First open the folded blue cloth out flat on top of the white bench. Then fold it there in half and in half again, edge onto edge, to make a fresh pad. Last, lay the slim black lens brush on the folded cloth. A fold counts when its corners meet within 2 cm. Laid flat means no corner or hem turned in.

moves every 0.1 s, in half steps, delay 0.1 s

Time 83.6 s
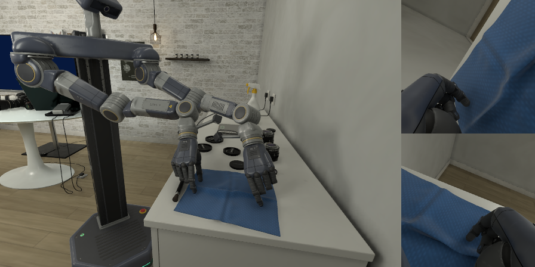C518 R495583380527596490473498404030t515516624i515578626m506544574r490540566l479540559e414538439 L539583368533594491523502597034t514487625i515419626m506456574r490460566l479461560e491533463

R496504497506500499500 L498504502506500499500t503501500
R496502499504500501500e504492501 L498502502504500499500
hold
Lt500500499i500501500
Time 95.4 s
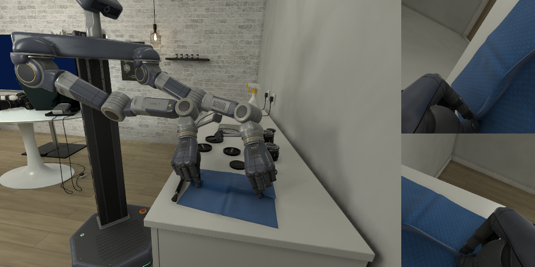C518 R495582380527596494473501404000t515537625i517551626m506545562r490543556l478542551e415537440 L540583370532594493524499597000t515461625i516447626m506455563r490457556l478458551e492532464

R497498506t500503498i500501499m500499505r500498503l500500502
R499498506t500493499i499512500m500499506r500499505l501497505
R499498508t500490499i498515500m500498508r500498506l501498505
R499498508t500490500i498516499m500499507l501498506
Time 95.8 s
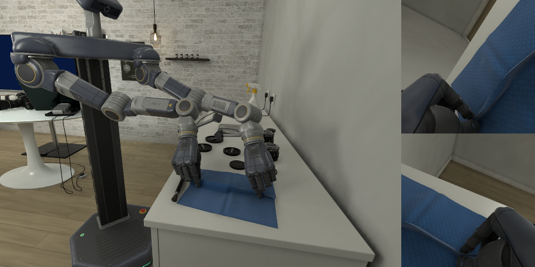C518 R495582381527596494473501404000t515535624i516555626m506544568r490541560l478540554e415537440 L540583370532594493524499597000t515461625i516447626m506455563r490457556l478458551e492532464

R499500508i499509500m500500502r500500502
R499500508t500498500i500503500m500500502r500500502
R499500508m500501502r500500502
R499502506r500500502l500500501
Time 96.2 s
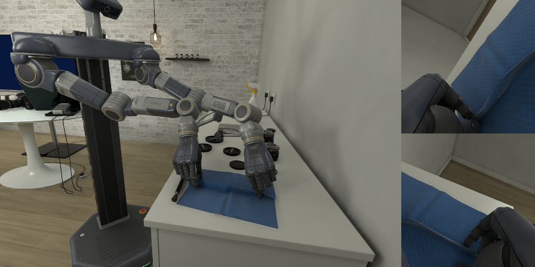C518 R495582383527596494473501404013t515527624i515567626m506543572r490541563l479539559e415537441 L540583370532594493524499597000t515461625i516447626m506455563r490457556l478458551e492532464

R499504504r500500502
hold
hold
Ri499500500
hold
hold
R496502501
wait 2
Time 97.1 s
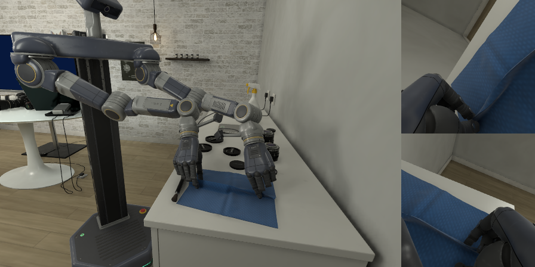C518 R496583384527596494473501404013t515527624i515567625m506544574r490541566l479539560e415537441 L540583370532594493524499597000t515461625i516447626m506455563r490457556l478458551e492532464

Rt500505500i500495500
hold
Rt500505500
Rt500505500i501495500
Rt500505500i501495500
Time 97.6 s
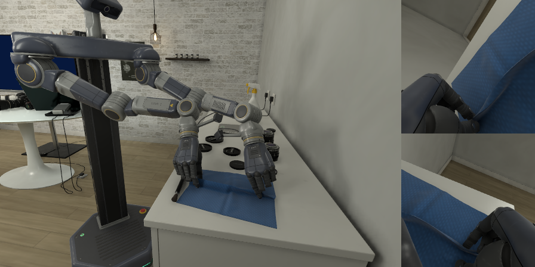C518 R496583384527596494473501404007t515531625i515562625m506544574r490541566l479539560e415537441 L540583370532594493524499597000t515461625i516447626m506455563r490457556l478458551e492532464

Rt500505500i501495500
Rt499506500i500495500
Rt499506499i500495500
R496502499t499507499i500495500
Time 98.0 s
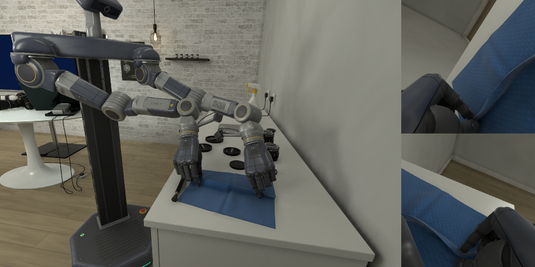C518 R496583384527596494473501404000t516535625i516557626m506544574r490541566l479539560e415537441 L539583370532594493523499597000t515461625i516447626m506455563r490457556l478458551e492532464

Rt500507499i501494499
Rt500505500i501494499
Rt500506500i501494499
Rt500507499
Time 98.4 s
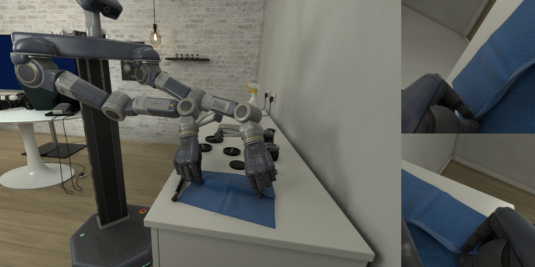C518 R496583384527596494473501404000t515539625i516554626m506544574r490541566l479539560e415537441 L539583370532594493524499597000t515461625i516447626m506455563r490457556l478458551e491532464

Rt500507498i501492498
Rt501516494i503484494m500500497r500500498l500500498
Rt502523490i504476490r500500497l501500497
Rt502526489i504475489m500500497
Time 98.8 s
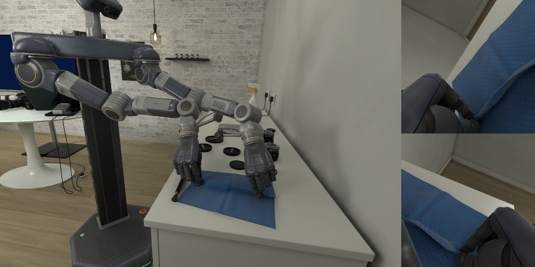C518 R496583384527596494473501404000t516539626i517552626m506544573r490541565l478539559e415537441 L539583370532594493523499597000t515461625i516447626m506455563r490457556l478458551e491532464

Rm500500497r500500497l501501497
Rm500500497r500500497
Rm500500497l501500498
Rm500500497r500500497l500500498
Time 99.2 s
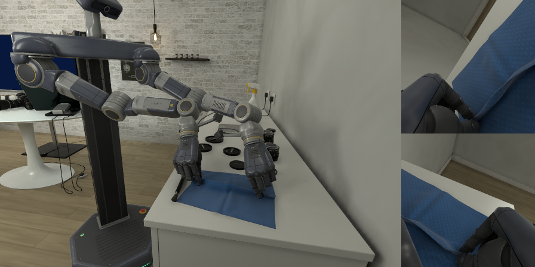C518 R496583384527596494473501404000t516539626i517552626m506544569r490541561l479540555e415537441 L539583370532594493524499597000t515461625i516447626m506455563r490457556l478458551e491532464

R498496500m500500497l500500498 L498494502
R498482498m500500497r500501497l500500498 L500480500
R499470496t501523491i503479491m500500497l500501498 L500468498t502477491i504521491e505478495
R496468497t501517494i502485494m500500497r500501498 L498466498t501483494i503515494
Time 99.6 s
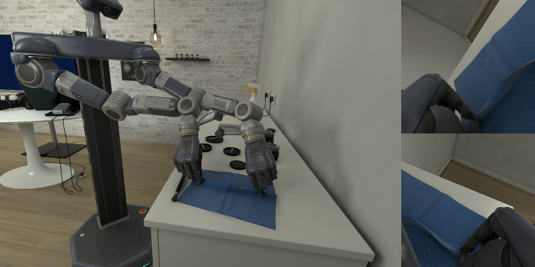C518 R496581383527596494473501404000t516539626i517552626m506544565r490541558l479540553e415536441 L540581370532595493523499597000t515461625i516447626m506455563r490457556l478458551e492532463

R496476499t500514495i501488495m500501498 L498474500t500486495i502513495
Rr500501499l500501499
R498496500 L496496501
Rr499501499
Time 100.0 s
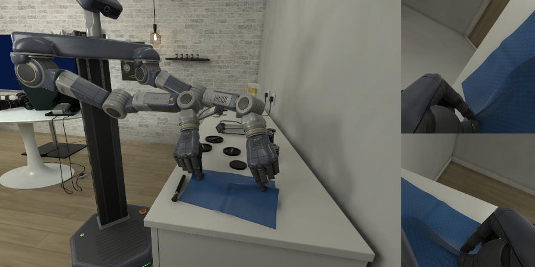C518 R496577383527596494473501404000t515540625i516554626m506545563r490542556l478541551e416535441 L540577369532595493523499597000t515460625i516446626m506455563r490457556l478458551e493528463

Rr499501499
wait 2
R496496501 L496496501
hold
R496498501
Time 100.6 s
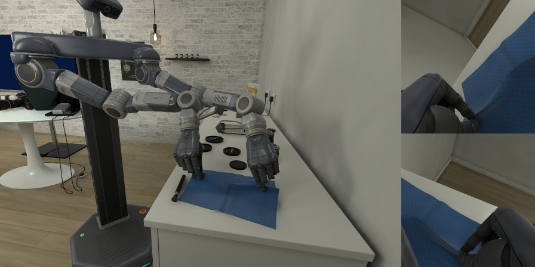C518 R496576383527596494473501404000t515540625i516554626m506545563r490543556l478542551e416535441 L540576369532595493523499597000t515460625i516446626m506455563r490457556l478458551e493528463

hold
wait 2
R494478489496498499500 L493476493496500499500
R490458478494498497500 L493454484494498499500
R489446470493498497500 L492438478493498497500
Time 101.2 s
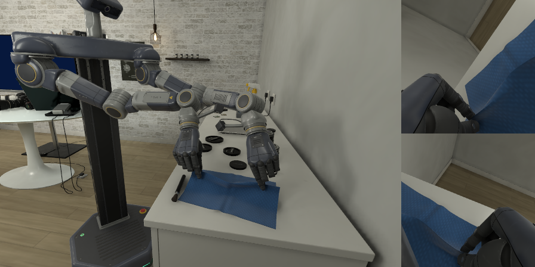C518 R496573381527596492474500404000t515540625i516554626m506545563r490543556l478542551e416535442 L540573368532594492523501597000t515460625i516446626m506455563r490457556l478458551e493528463

R488440465490498498500 L489432472491498496500
R487438459490496498500 L488432467491496496500
R487444459491496496500 L488436467491494496500
R489458472491496496500 L490452478491494496500
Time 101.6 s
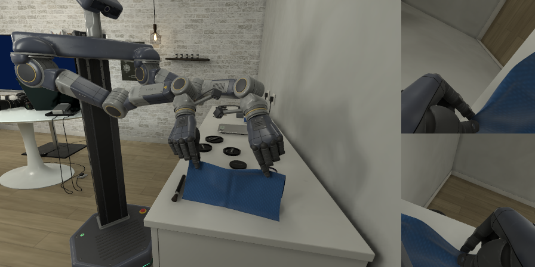C518 R494561372529595487476494403000t515540625i516554626m506545563r490543556l478542551e416534441 L539559361535593486521507598000t515460625i516446626m506455563r490457556l478458551e493523461

R495476495488496498500e498504510 L496474499490496498500
R505504538490496500500 L506502542492498500500e524528555
R514526576490496500500 L516524580490500500500e534552590
R518538587486496501500 L519540593485500503500t501485495i503515495
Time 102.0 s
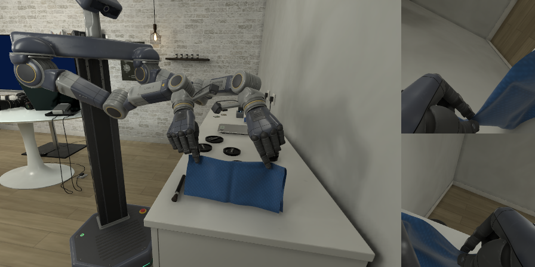C518 R494559375531593481479487403000t515540625i516554626m506545563r490543556l478542551e415535443 L539556364536591481518513597000t515460625i516446626m506455563r490457556l478458551e495524465

R517546581481496505500 L518550589482498509500t501483494i503517494
R512552567479496504500 L514556576480498508500t501481493i503519493
R508556556481494503500 L512560567480500508500t501482494i502516494
R507556550484494501500 L512564557484498507500t500485495i500513495
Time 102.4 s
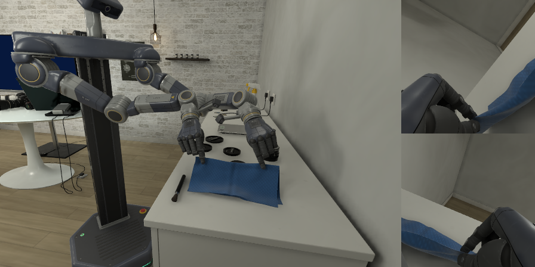C518 R499569392529590468483472406000t515540625i516554626m506545563r490543556l478542551e412542450 L544567383532589468516528595000t516461625i521448626m506455563r490457556l478458551e497541487

R506554544486494499500 L509562549487498506500
R504546533488494500500 L505552538489498504500
R501534525492494500500 L505540527493498505500e485522517
R499516514496496499500 L501520514
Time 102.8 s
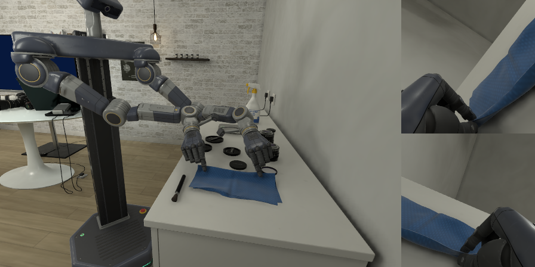C518 R500580400530586460487462408000t515540625i516553626m506545563r490543556l478542551e409546452 L546580392528587460513538592000t512461625i517448626m506455563r490457556l478458551e490554495

R497504504 L497504504498500500500
L496498499
R496498499
hold
